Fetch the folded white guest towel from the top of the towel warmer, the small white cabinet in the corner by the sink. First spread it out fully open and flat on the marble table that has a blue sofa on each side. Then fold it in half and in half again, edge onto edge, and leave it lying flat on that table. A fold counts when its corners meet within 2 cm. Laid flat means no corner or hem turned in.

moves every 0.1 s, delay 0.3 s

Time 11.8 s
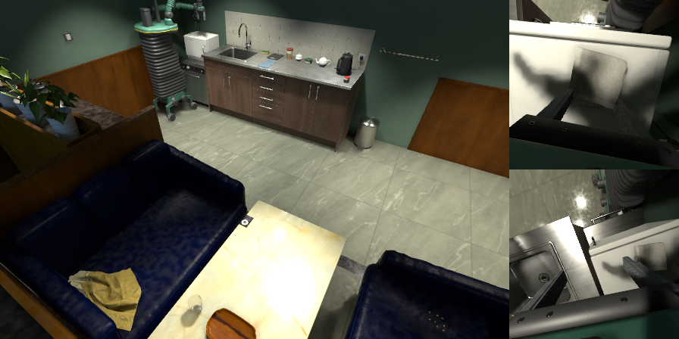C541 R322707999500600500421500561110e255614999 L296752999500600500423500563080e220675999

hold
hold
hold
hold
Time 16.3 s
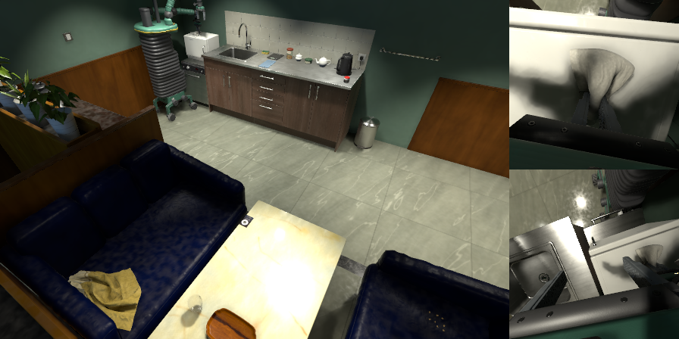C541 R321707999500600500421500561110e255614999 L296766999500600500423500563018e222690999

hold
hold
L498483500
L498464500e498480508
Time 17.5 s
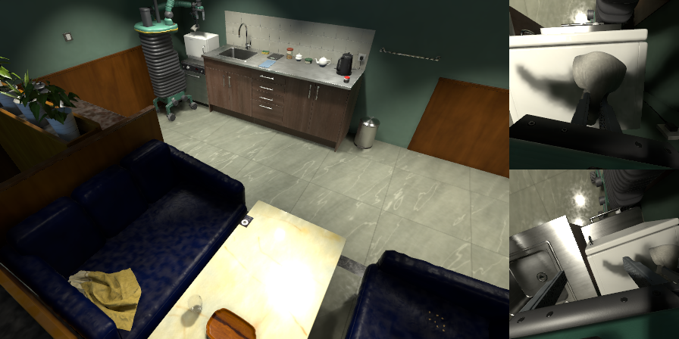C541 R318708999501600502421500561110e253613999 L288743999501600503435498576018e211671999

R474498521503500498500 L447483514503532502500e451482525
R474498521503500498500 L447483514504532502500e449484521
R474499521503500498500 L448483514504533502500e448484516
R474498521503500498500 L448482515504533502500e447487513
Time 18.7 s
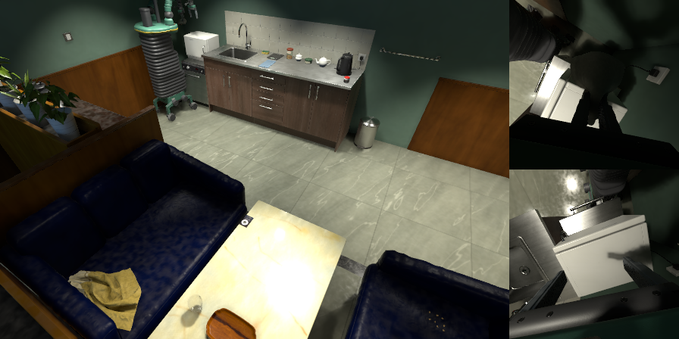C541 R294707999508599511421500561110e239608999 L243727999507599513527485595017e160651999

hold
hold
hold
hold
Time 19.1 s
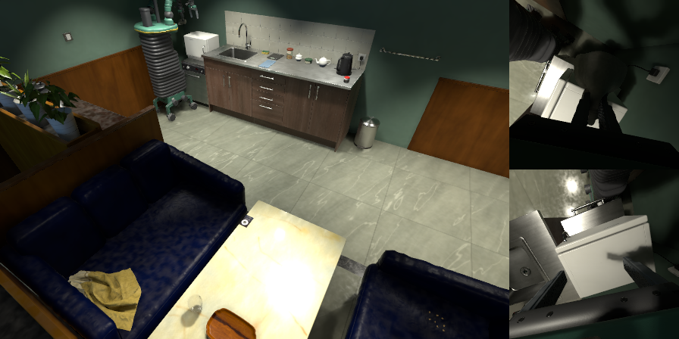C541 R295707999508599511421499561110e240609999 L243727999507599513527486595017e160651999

hold
hold
hold
hold
hold
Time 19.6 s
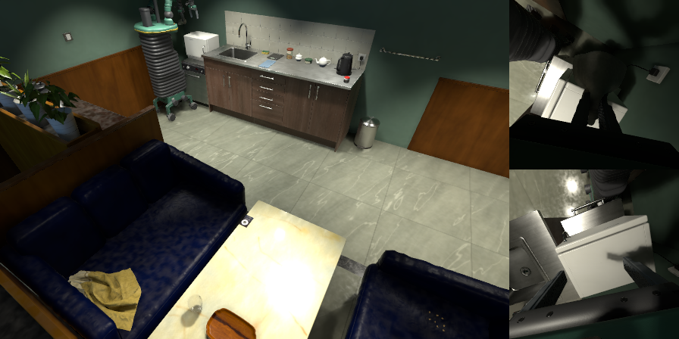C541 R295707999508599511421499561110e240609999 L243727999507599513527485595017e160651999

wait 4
Le501483491
Le503467481
L498498499e505462475
Le507466474
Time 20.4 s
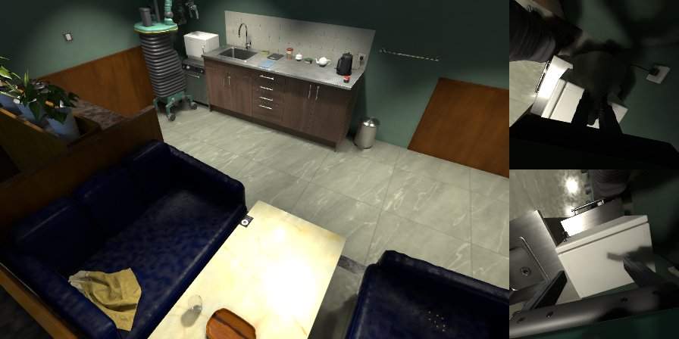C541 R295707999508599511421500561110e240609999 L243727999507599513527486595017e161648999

Le509469473
Le510473473
Le511477473
Le512480474
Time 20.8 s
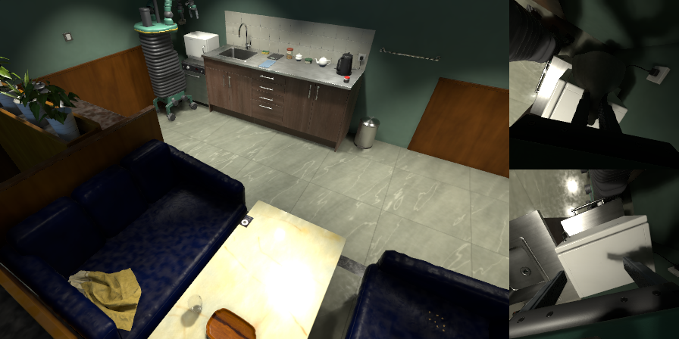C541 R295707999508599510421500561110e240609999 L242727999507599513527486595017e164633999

L499498500e508488482
Le504496493
hold
L499498500500501500500
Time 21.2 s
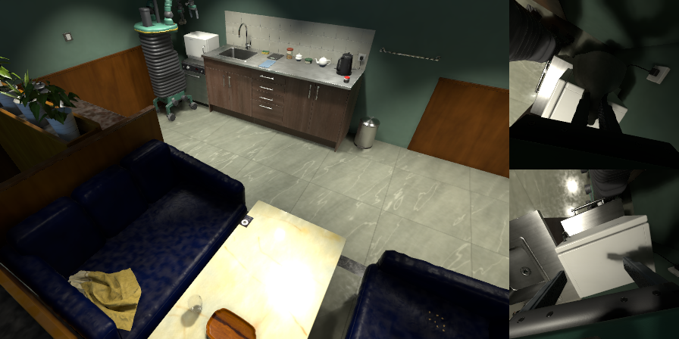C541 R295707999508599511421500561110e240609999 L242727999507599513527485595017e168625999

hold
hold
hold
hold
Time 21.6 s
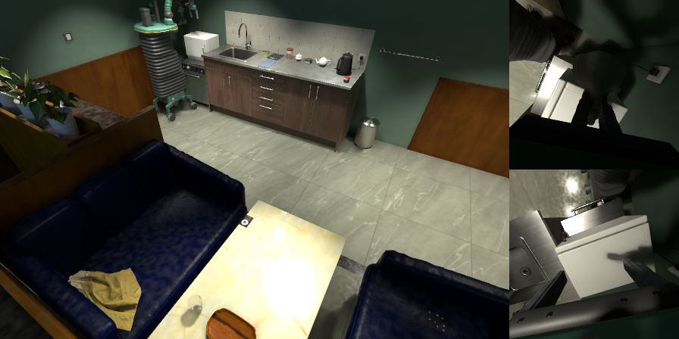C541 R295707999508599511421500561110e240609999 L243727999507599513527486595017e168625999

B499498498
B495493494
B490486489
B484478484
B479472478
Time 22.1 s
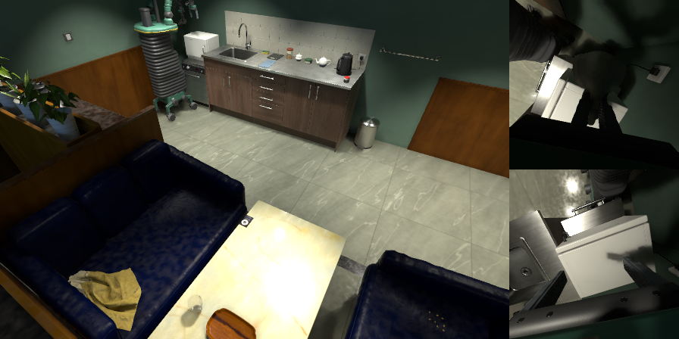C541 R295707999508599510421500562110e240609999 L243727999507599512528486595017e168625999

B475466473
B471461469
B467456466
B464453462
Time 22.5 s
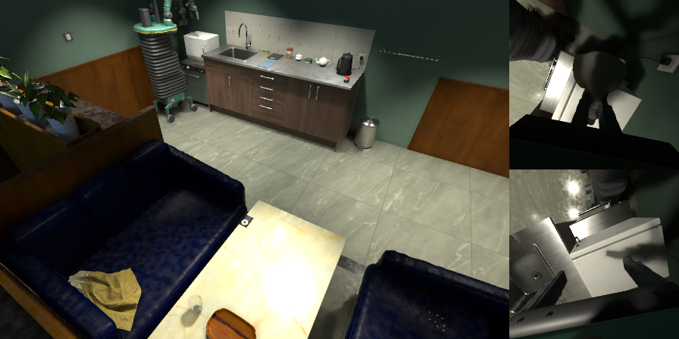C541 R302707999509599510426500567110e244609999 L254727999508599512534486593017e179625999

B461450459
L497498498 B459448458
B458446457
B458445456
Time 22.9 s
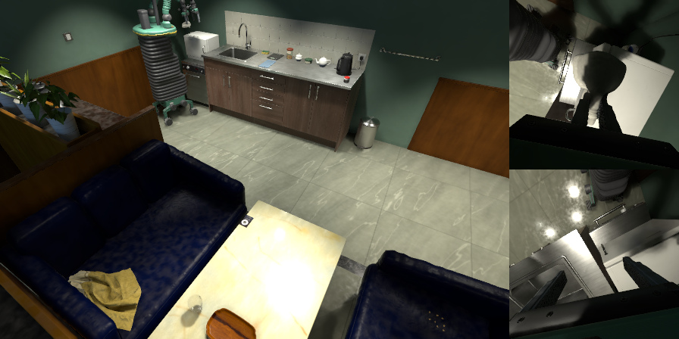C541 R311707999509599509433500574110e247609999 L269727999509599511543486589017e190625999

B458446456
B459447457
B461449459
B464452462
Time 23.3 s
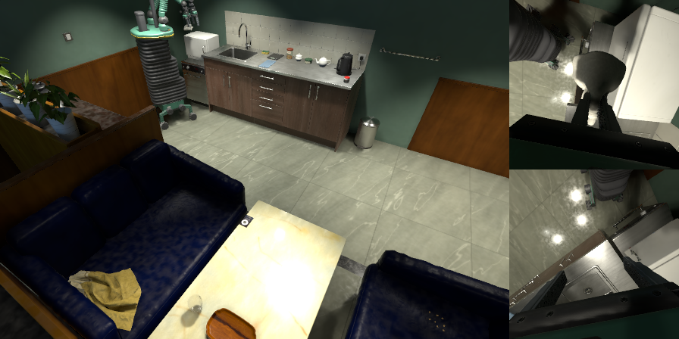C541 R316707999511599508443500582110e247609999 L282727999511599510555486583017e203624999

B467456465
B470460468
B473465472
B478471477
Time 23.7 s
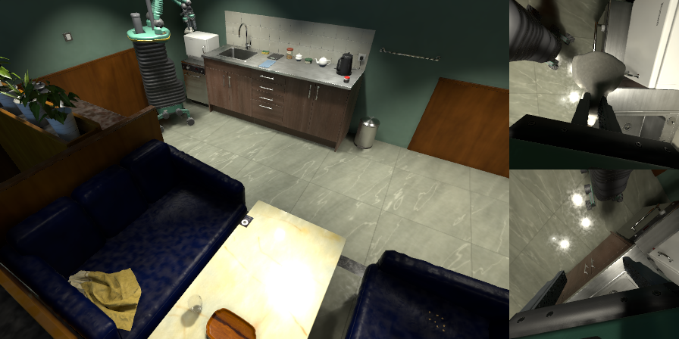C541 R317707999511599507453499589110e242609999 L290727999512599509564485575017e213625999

B483477482
B488484487
B494491492
hold
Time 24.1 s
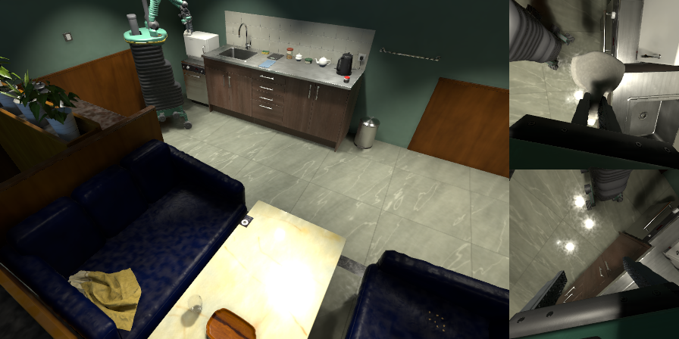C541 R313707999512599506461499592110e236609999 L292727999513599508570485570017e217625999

B502499499
B506498498
B510496495
B513494493
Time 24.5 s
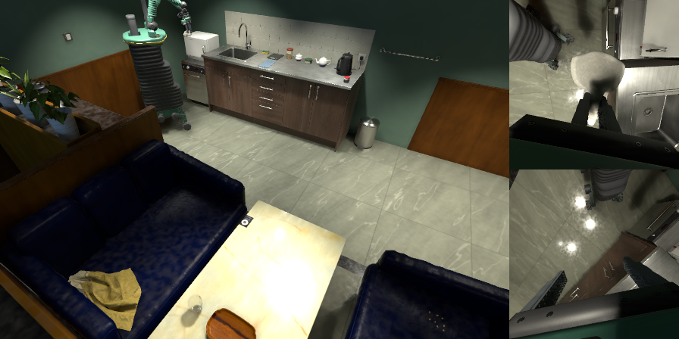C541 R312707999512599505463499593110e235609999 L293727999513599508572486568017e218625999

B515492492
B518491490
B522490488
B526489486
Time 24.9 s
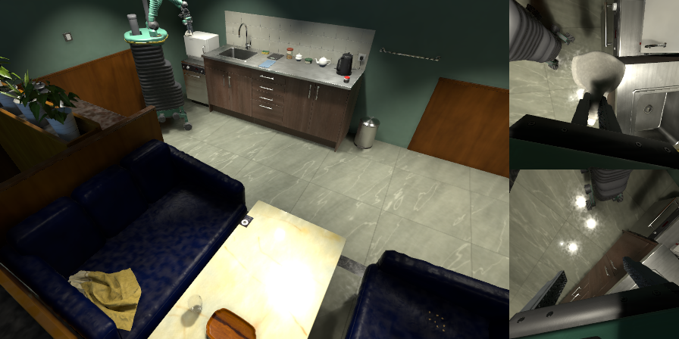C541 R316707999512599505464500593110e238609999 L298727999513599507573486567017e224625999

B528488485
B531486483
B534484482
B537483480
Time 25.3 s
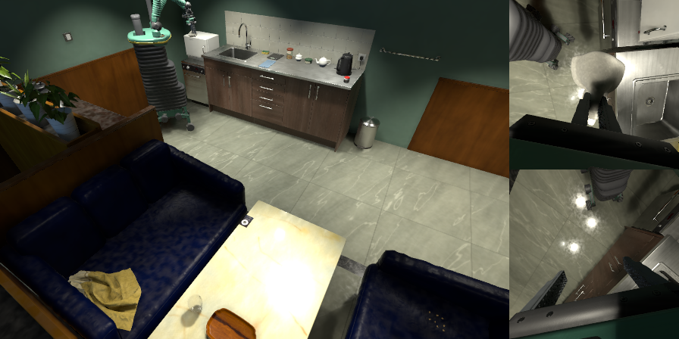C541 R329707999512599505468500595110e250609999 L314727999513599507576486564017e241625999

B539482478
B542481477
B545479476
B547478475
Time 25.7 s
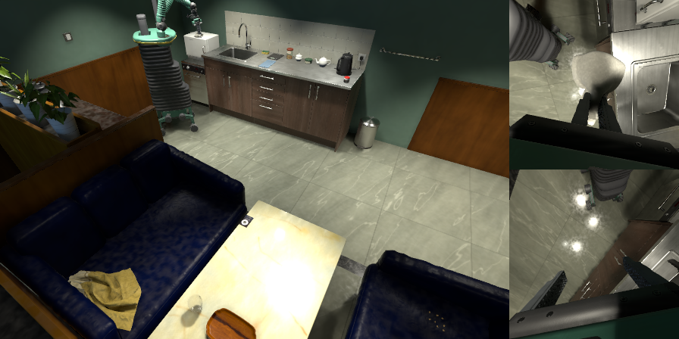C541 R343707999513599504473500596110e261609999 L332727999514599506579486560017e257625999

B549477473
B552476472
B554475471
B555474469
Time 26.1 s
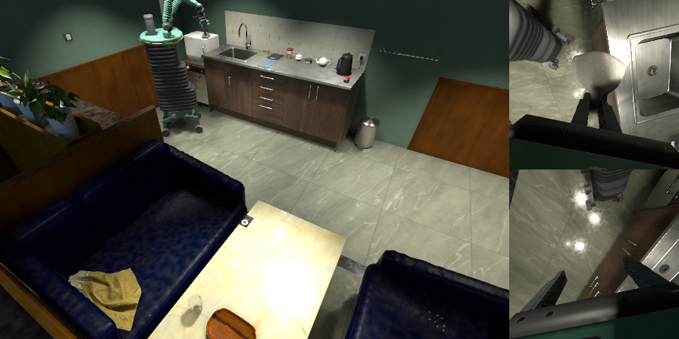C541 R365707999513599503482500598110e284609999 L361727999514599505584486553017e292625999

B557473468
B559472468
B561471467
B562470466
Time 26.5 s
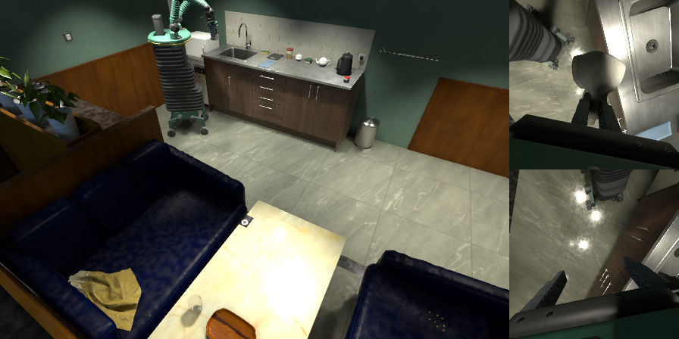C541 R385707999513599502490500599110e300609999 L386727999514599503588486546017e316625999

B563470465
B565469465
B566469465
B566468464
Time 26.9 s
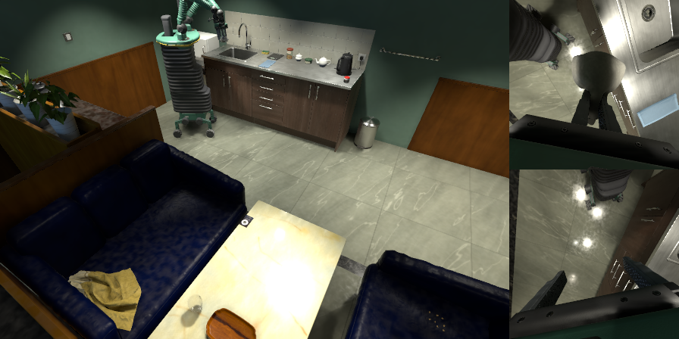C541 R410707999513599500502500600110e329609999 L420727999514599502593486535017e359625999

B566468463
B567468463
B568468463
B568467463
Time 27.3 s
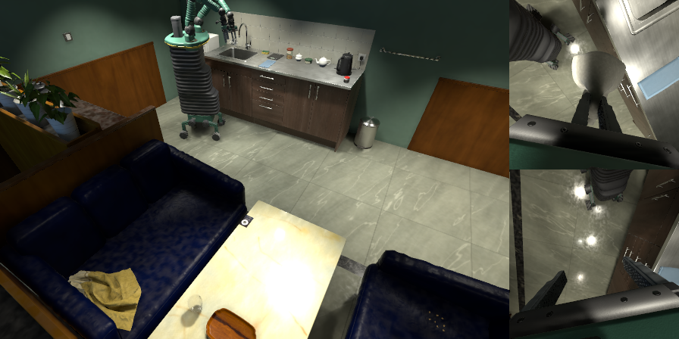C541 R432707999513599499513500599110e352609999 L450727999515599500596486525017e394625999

B568467463
B568468463
B567468463
B567468463
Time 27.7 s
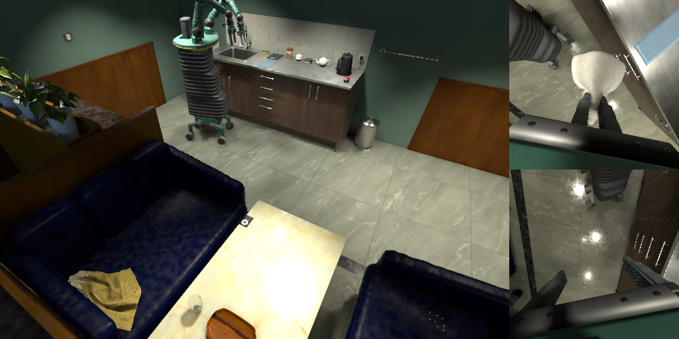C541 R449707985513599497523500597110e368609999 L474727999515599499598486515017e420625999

B566468463
B566469464
B565469465
B564469465
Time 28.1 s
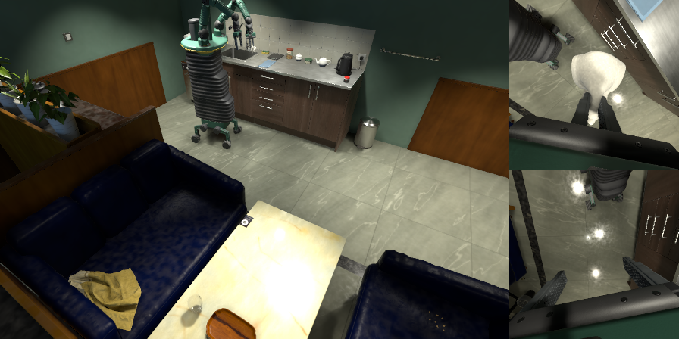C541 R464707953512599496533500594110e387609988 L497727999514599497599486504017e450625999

B562470465
B561471466
B560472468
B558473469
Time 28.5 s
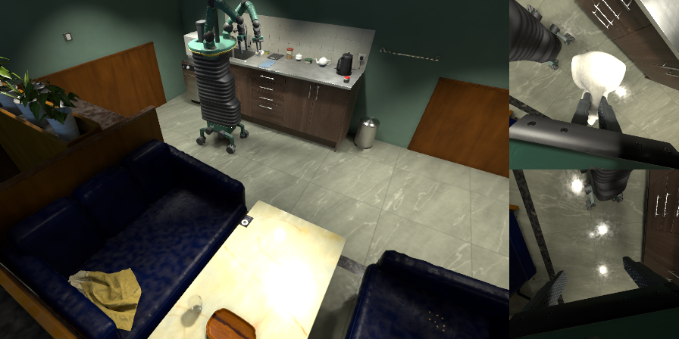C541 R476707920512599495544500590110e403609964 L515727982514599496599486493017e477625999

B556473469
B555474470
B553475471
B550477472
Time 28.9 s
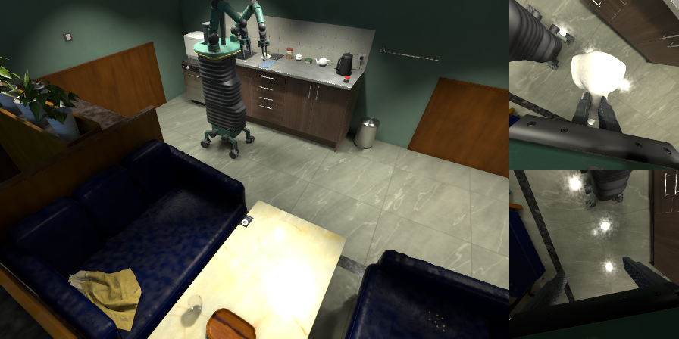C541 R483707890511599494552500585110e415609940 L528727947513599494598486483017e497625999

B548478474
B546479475
B543480476
B540481478
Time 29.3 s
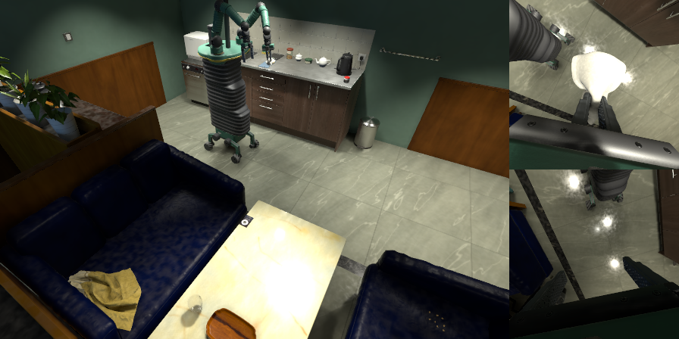C541 R487707859511599493560500580110e425609913 L538727912513599493595486474017e516625987

B538482480
B536484481
B533485482
B529486484
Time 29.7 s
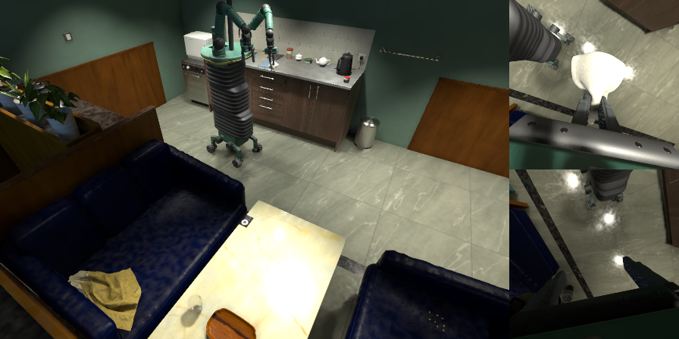C541 R488707838510599492566500575110e430609896 L542727887512599492593486467017e526625963

B526488486
B523490487
B520491489
B517492491
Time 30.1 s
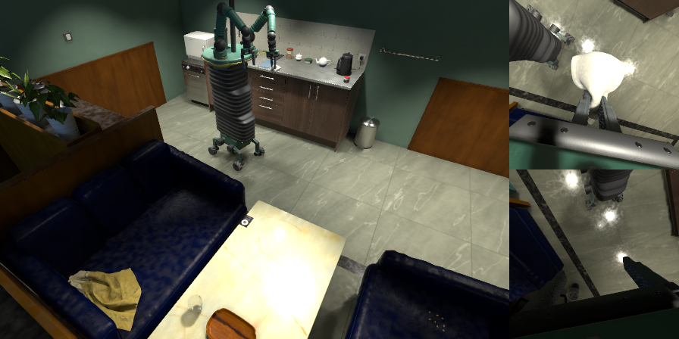C541 R488707823510599491569500572110e432609886 L544727870512599492592486463017e531625949

B514494493
B511496494
B507497496
B504498498
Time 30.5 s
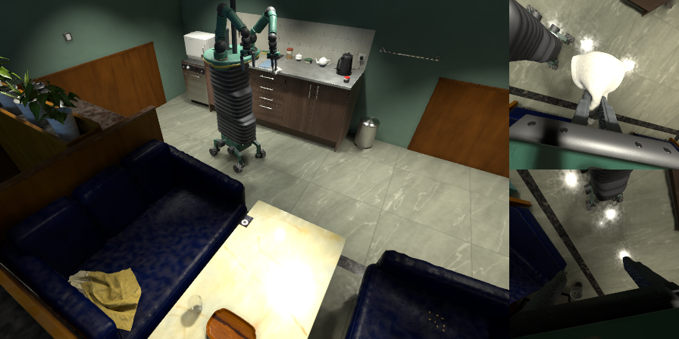C541 R487707813509599491572499570110e434609875 L545727857512599491590486460017e535625934

hold
B502501498
B505504496
B509506495
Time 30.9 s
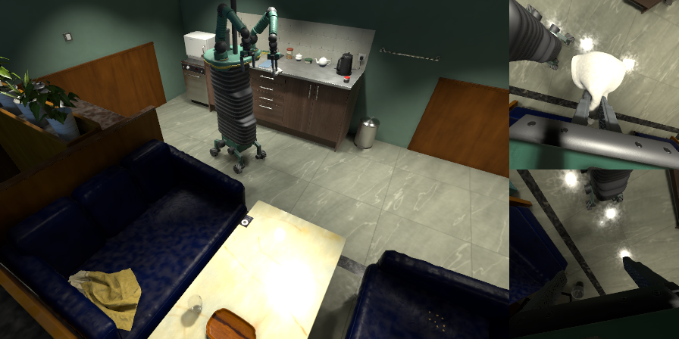C541 R487707810509599491572500569110e435609873 L546727854512599491590486459017e536625932

B512507493
B514509491
B517511489
B521513487
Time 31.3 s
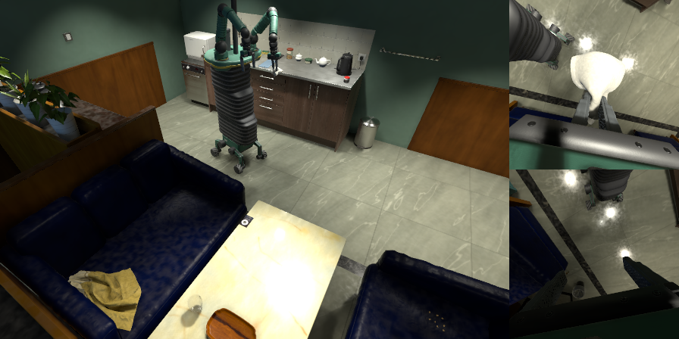C541 R488707810510599491573499568110e437609873 L547727853512599491590485458017e539625930

B524514486
B526516484
B529518482
B532519480
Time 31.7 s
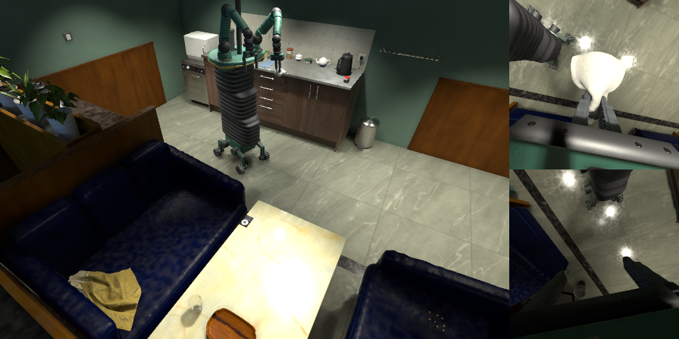C541 R493707806509599490575500566110e443609871 L554727847511599490588486455017e547625925

B534520479
B536522478
B539524476
B542525474
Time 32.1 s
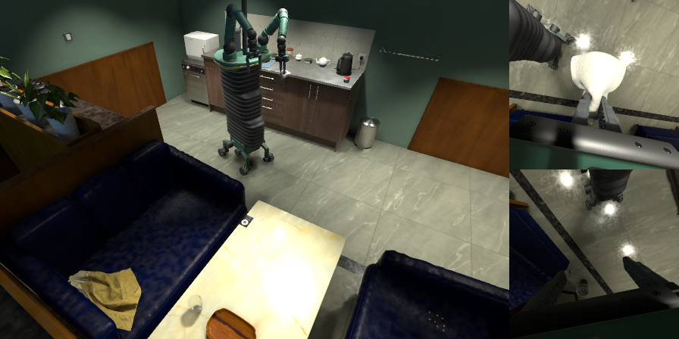C541 R502707798508599490579500561110e457609866 L565727835511599490585486449017e565625912

B544527473
B546528471
B549529470
B551530469
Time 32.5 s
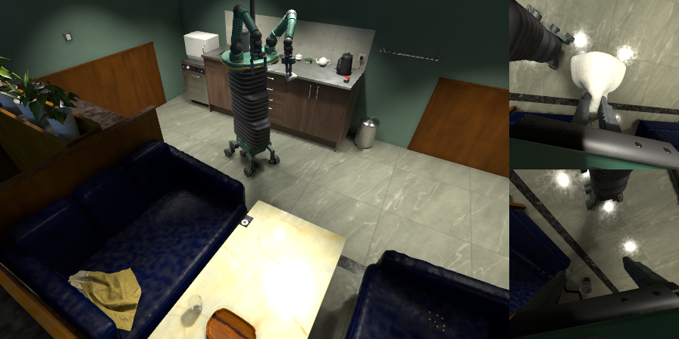C541 R510707790508599489583499555110e468609862 L576727823510599489581485444017e578625902

B552531468
B554532467
B556533466
B558534465
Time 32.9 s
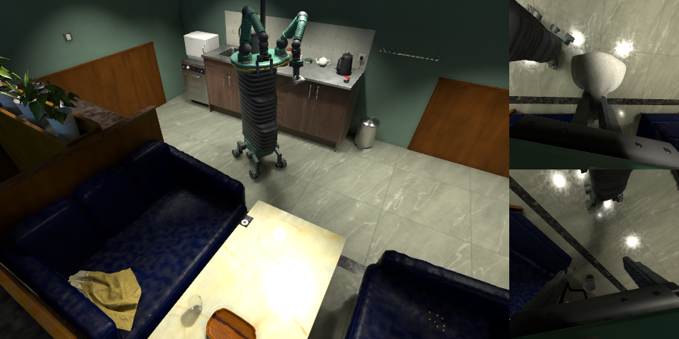C541 R521707778507599489588500547110e486609853 L589727804509599488576486436017e599625883

B559534464
B560535463
B561536462
B562536462
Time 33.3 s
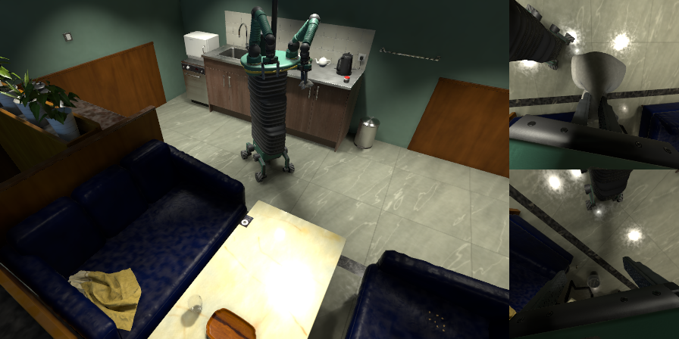C541 R532707763505599488593500537110e504609842 L603727782508599487568486428017e620625859

B563536461
B564537461
B565538461
B565538460
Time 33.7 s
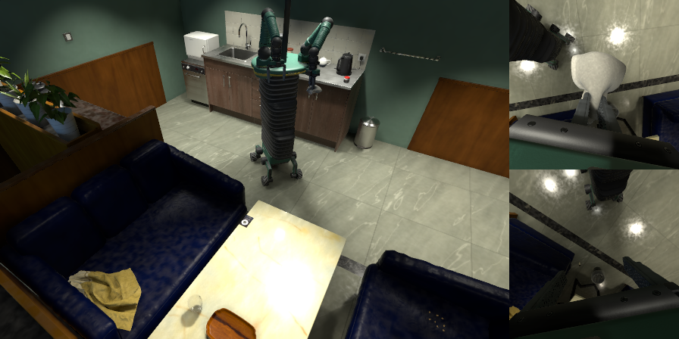C541 R542707745504599487596500526110e523609827 L614727756506599486560486421017e640625831

B565538460
B565538460
B565538460
B565538460
